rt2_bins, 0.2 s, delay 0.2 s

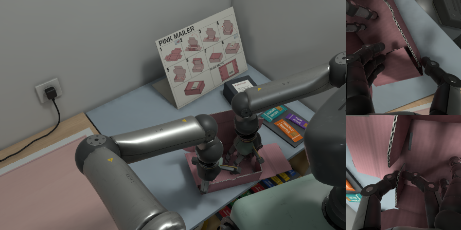R 509 -192 36, 6 -26 -97, -8 96 -26, 0, tips 0 -12 145, 23 85 141, 0 3 144, -23 79 144. L 455 -5 72, 17 -16 -97, -75 61 -23, 66, tips 0 43 145, 23 -41 147, 0 -41 146, -23 -44 146. Base. Camera -78 323 1059, 63 -24 -74, -35 -94 0

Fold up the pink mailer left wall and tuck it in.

0 128 128 128 128 128 128 255 128 128 128 128 128 128 128 128 128 128 128 128 132 131 128 131 127 88 127 128 128 128 128 129 128 128 129 128 128 127 128 128 128 128
